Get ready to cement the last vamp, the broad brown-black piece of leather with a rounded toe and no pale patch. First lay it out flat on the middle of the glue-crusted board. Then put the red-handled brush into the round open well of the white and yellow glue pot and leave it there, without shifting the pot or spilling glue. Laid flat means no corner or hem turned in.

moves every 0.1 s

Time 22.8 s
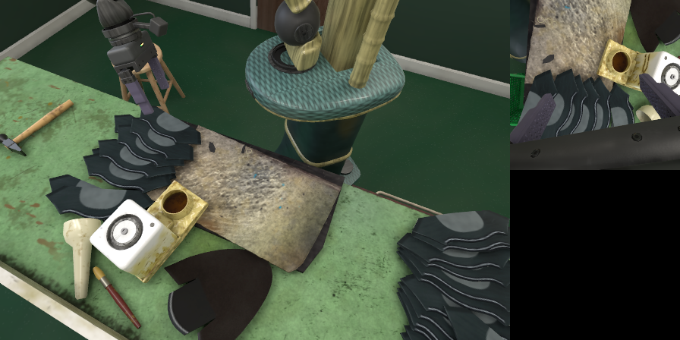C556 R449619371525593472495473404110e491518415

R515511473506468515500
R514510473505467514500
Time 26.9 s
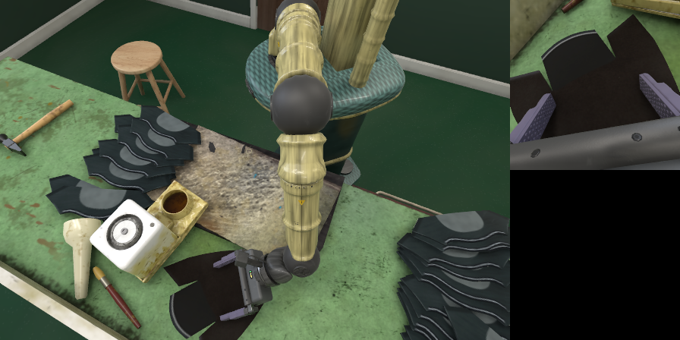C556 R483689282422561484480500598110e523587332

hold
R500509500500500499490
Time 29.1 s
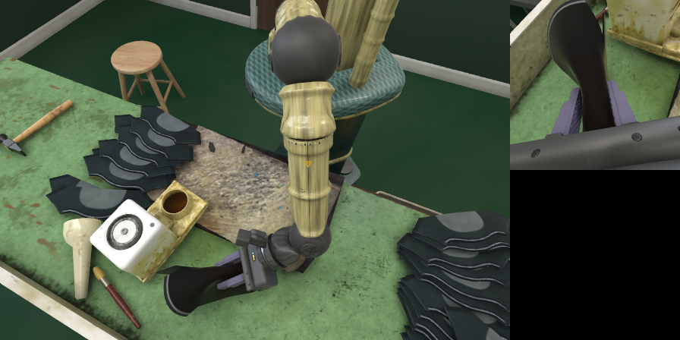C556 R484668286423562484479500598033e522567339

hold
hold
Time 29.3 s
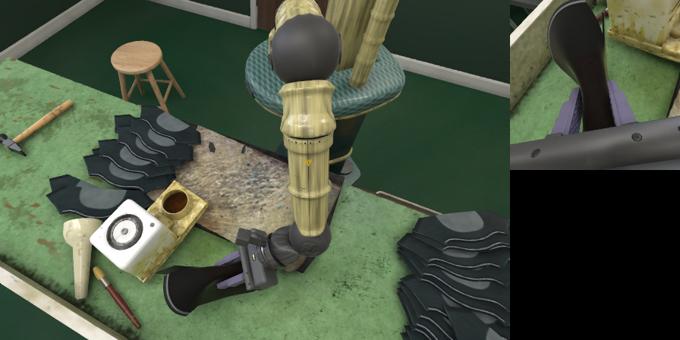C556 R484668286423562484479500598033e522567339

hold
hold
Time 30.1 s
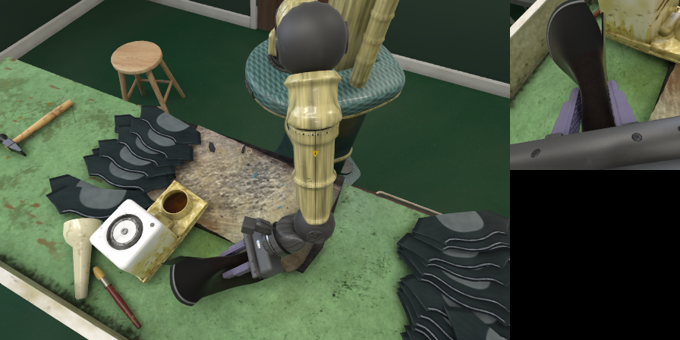C556 R488667293424562482478500597033e524562341

R521494544501496499500
R522494546501496498500
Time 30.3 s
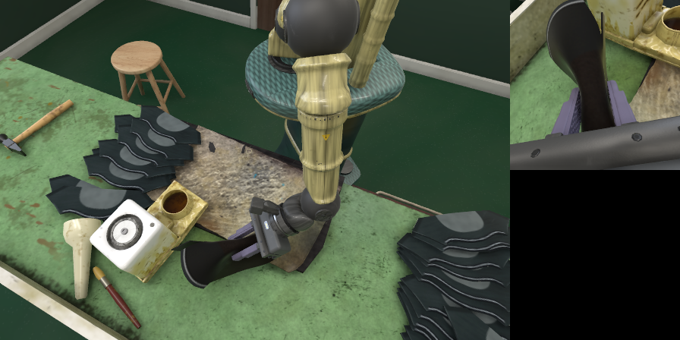C556 R491666300424562480475500597033e527556343

R523495546501496498500
R523495546501496499500e510484511
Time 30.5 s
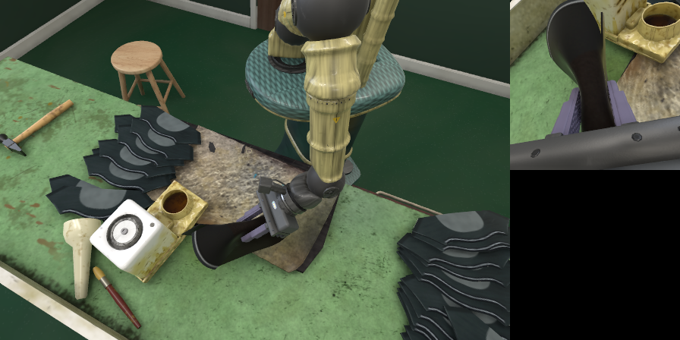C556 R497664313426564478471500596033e529552346

R523495546500496499500
R522498545500497499500
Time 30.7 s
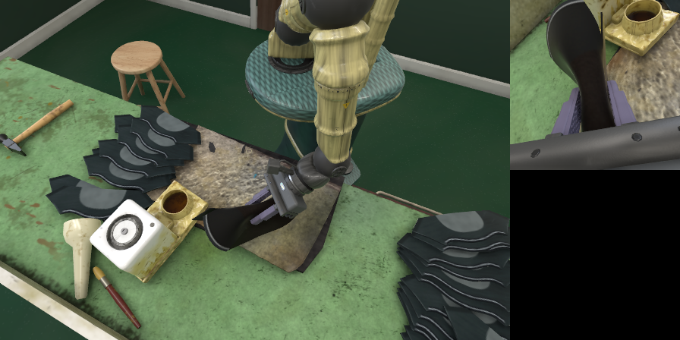C556 R501663320427564476468500595033e532549349

R519506540501498499500
R516514533501498499500
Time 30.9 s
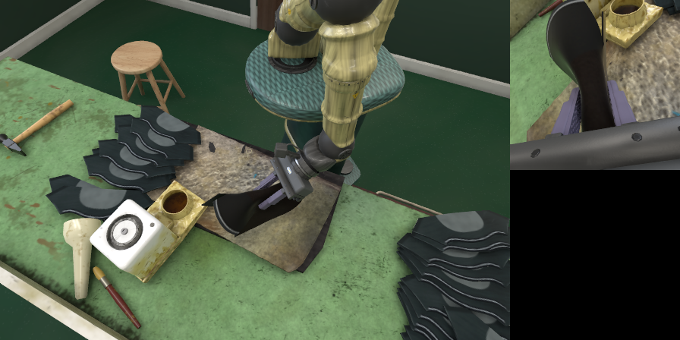C556 R507664332429565474466500594033e535549349

R512522524
R508526518
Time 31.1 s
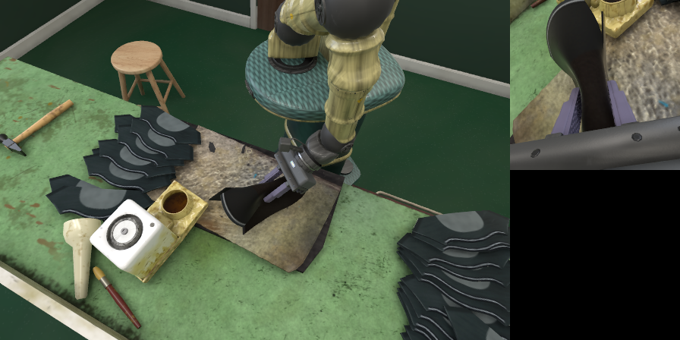C556 R509667337430566473464500593033e538553346

R506525512
R504520509500500500509
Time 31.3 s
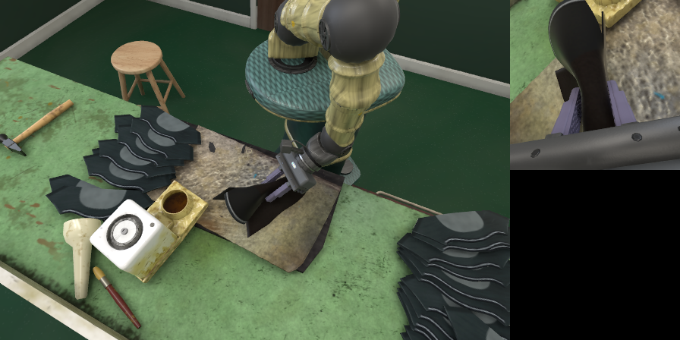C556 R511674340429565473465500594033e540560342

R502514505
R500510502501500500533
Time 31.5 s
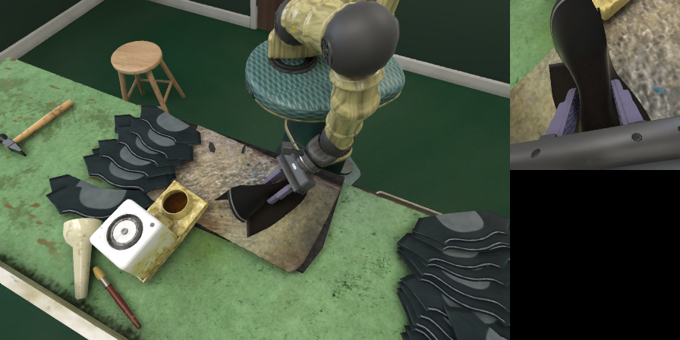C556 R511678342429565473464500593042e541564340

R500508500
R500508500500500500531
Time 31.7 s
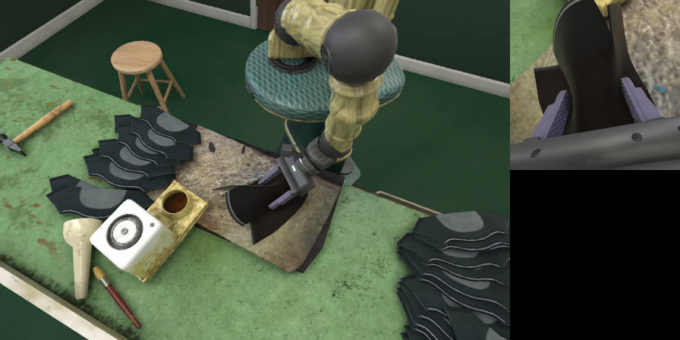C556 R511679342429566473464499593066e541566339

R500507500
R500504499500500500523
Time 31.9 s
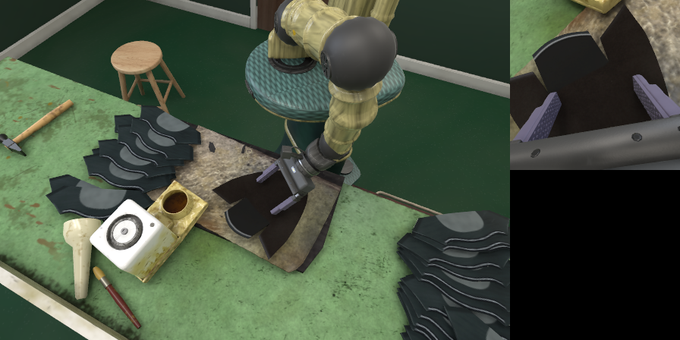C556 R511681342429565473465500593095e541568338

hold
R500499500
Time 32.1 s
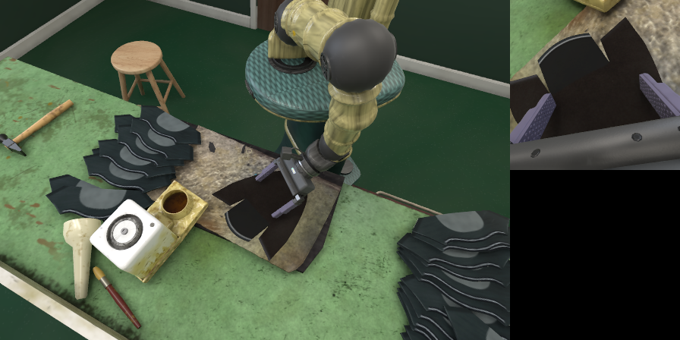C556 R511681342429565473465500593110e541568338

R500494501
R500490501
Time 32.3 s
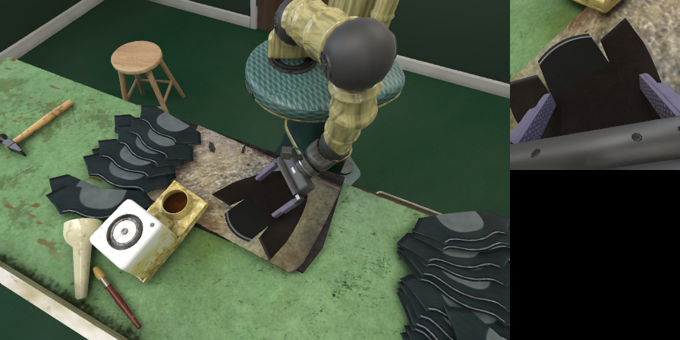C556 R511681342429565473465500593110e541567339

R501493500
hold
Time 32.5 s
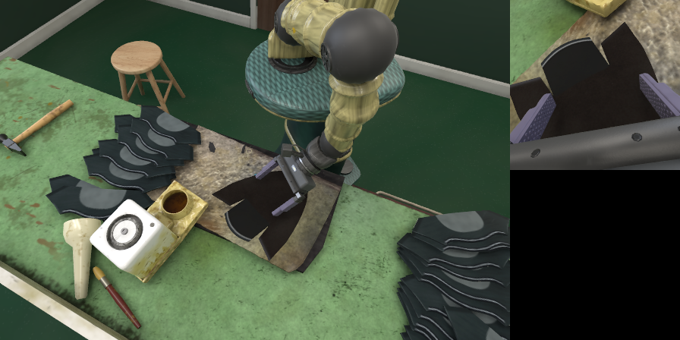C556 R511679342429565473464500593110e541565340

R500499500
hold
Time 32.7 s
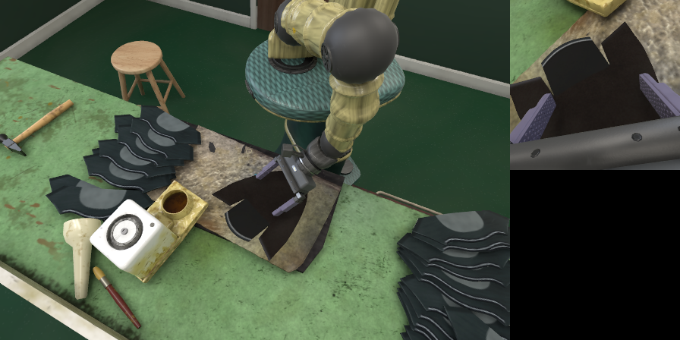C556 R512679342429566473464500593110e541565340

R499498500
R496493495501498500500
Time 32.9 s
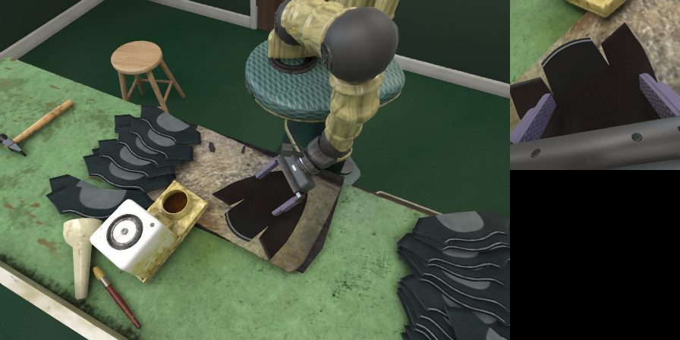C556 R511678342429565473464500593110e541565340

R492485488503494500500
R487476480506490500500
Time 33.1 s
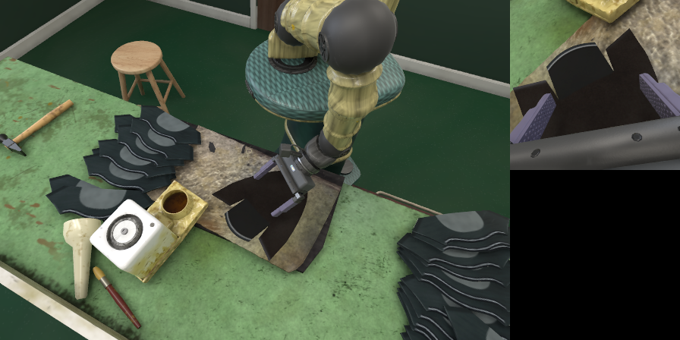C556 R510675339430566472461498592110e538560342

R482471472508487501500
R476475464510483501500
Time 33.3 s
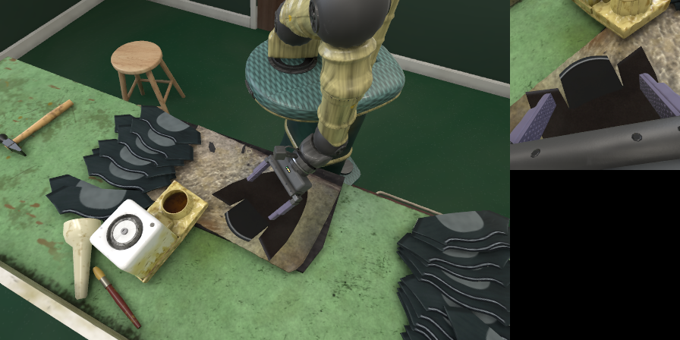C556 R506669333433567469452492587110e534552346

R473484459512479501500
R471492456513477501500
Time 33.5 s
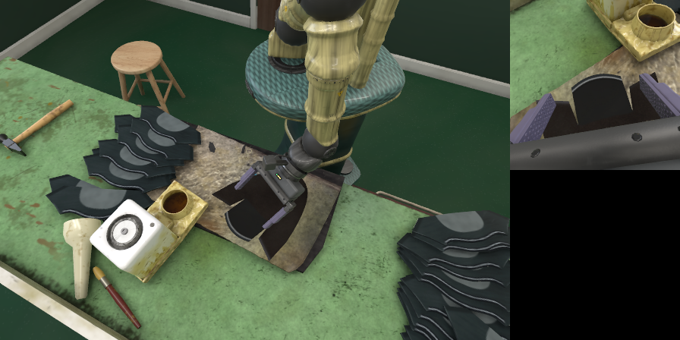C556 R500665324437570466439484578110e528547350

R471498455513477501496
R470500455513476501500
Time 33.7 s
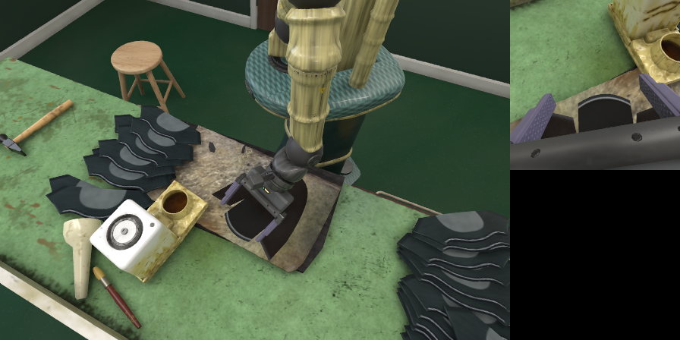C556 R493665314443573463427476564106e523545352

R470501455513476501491
R471501455513476501500
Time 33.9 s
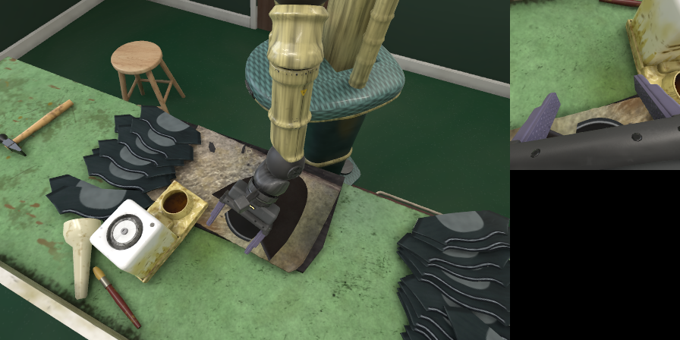C556 R487665304449577461417469547097e519546352

R472502457513477501483
R474501462512480501500
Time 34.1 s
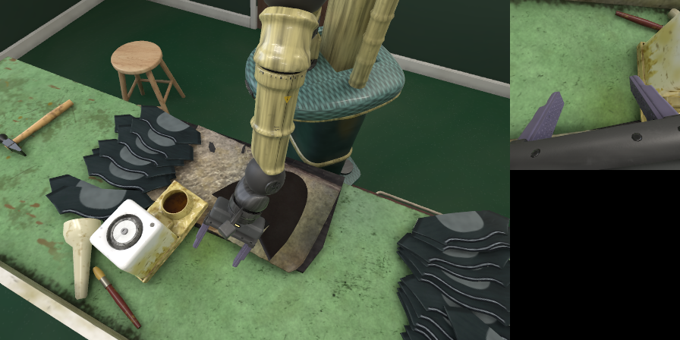C556 R480665295455580460411465529080e518548350

R478501468510482501500
R480501468509482501480
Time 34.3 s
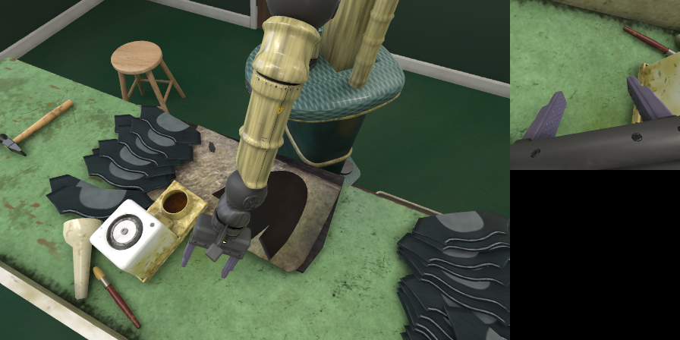C556 R475665287460583461408462513080e521551347

R476501463511480501500e525536476
R474500458512478501479e509543476
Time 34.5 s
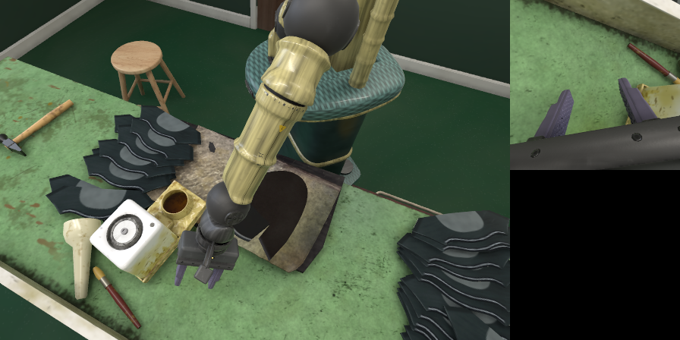C556 R471666281464585461408461501060e527559342

R472501462512479501500e490542481
R473502466512480501485e476541485
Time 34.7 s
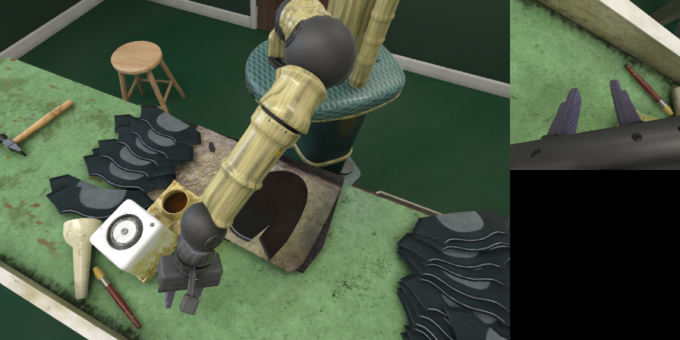C556 R464666270471589465411462477039e526569337

R474504472511482501500
R474508479509483501500
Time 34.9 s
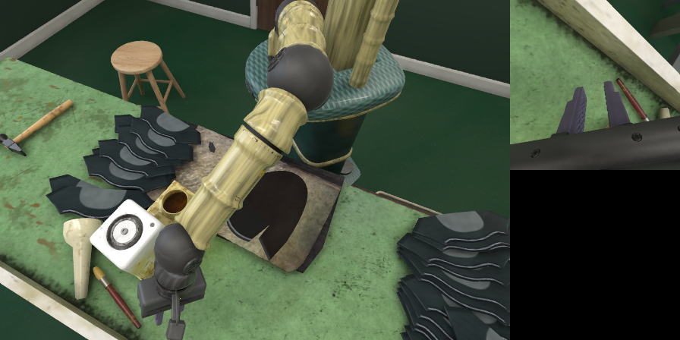C556 R458667264474592470415464461024e519578335

R473512486508484501500
R472517496508485500500
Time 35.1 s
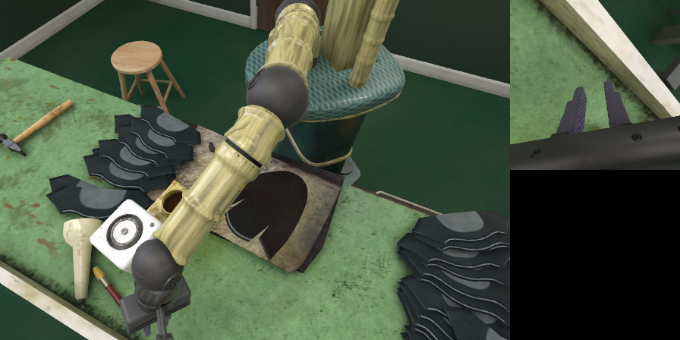C556 R452669261477594473421466449024e511586334

R473522505507486500500
R475522510506489501497
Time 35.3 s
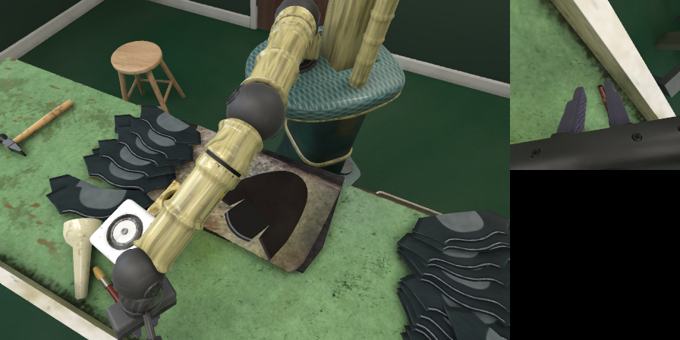C556 R446674262480595477427470438024e503594335

R480519511504491501500
R487513508503494500500
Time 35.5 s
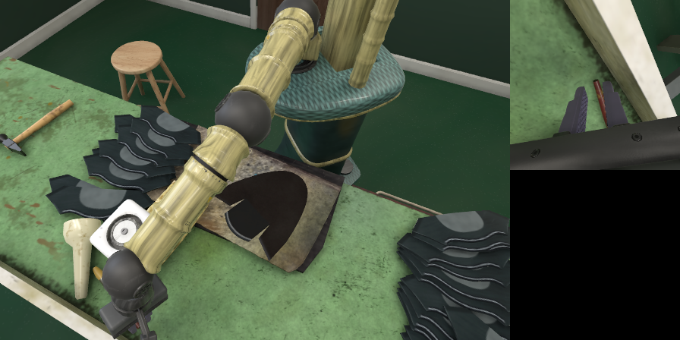C556 R442679264480596479432471432021e498599336

R493506504
R498502501500499500500
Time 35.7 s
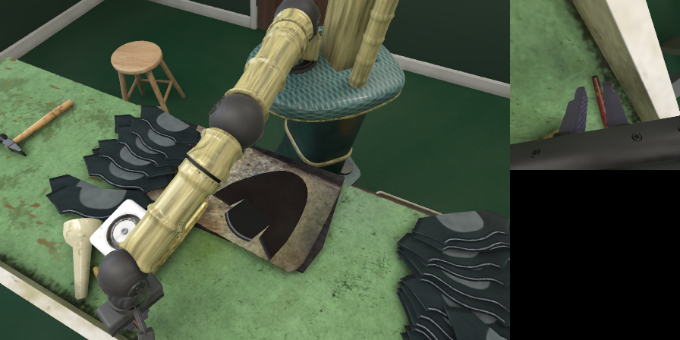C556 R440681265481596480433473431021e496601337

hold
R500499500
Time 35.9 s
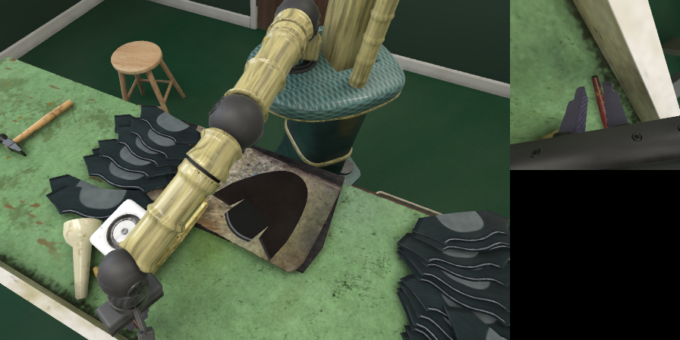C556 R440681265481596480434472430021e496601337

hold
R499501500
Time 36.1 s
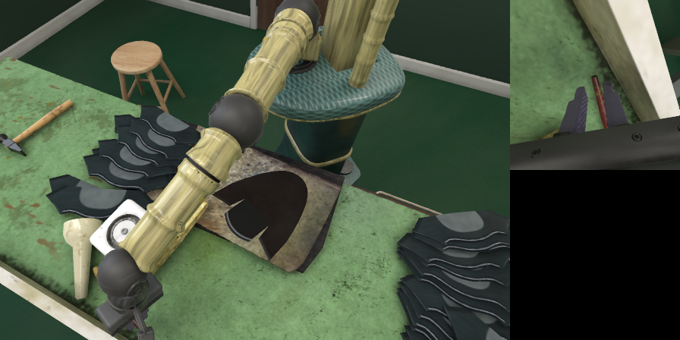C556 R440681265481596480434472430021e496601337

R497505502500501500500
R494511503500502500500
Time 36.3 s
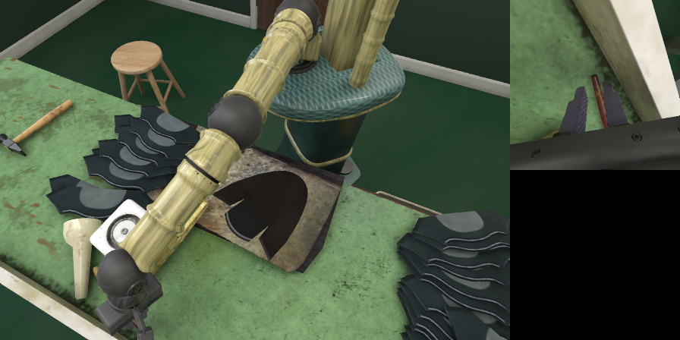C556 R439682266481596480433472431021e496601337

R493514502500502500500
R493515502500502500500
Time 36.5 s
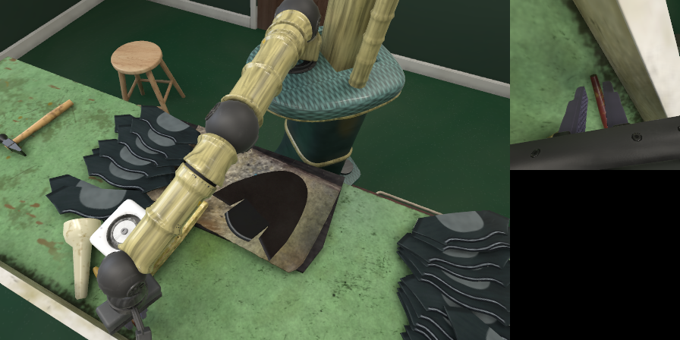C556 R437686266481596480432472432021e494605337

R495512501
R497510499
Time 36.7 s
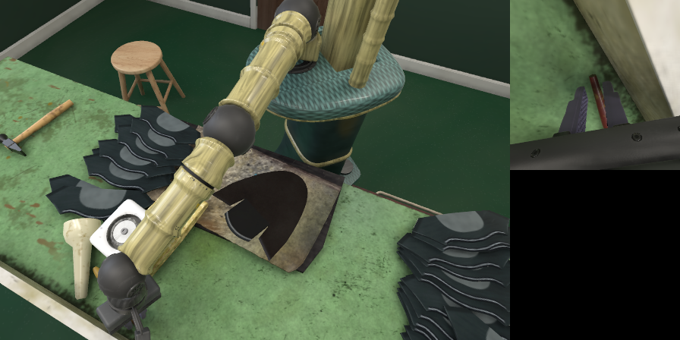C556 R436688266481596480432472432021e492608338

R499509498
R498509498
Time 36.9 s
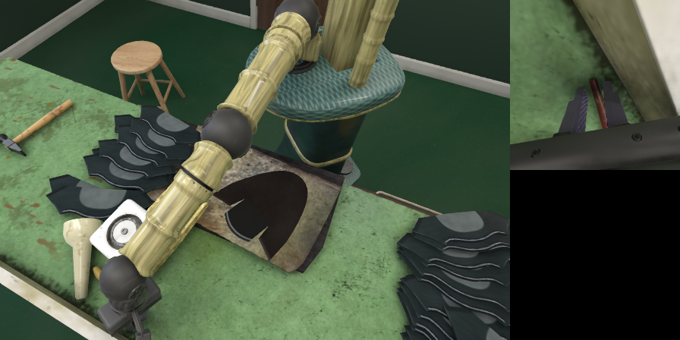C556 R436690265481596480432472432021e491612339

R498506499
R499506500500500500497
